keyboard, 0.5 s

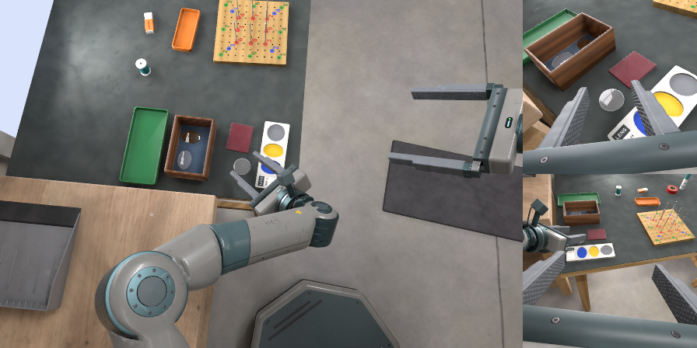R 265 596 236, -75 59 30, 40 4 91, 128. L -37 822 218, -54 60 59, 74 0 67, 62. Camera 875, 0 97 24, 100 0 0

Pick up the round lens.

L> a2 f5 w1
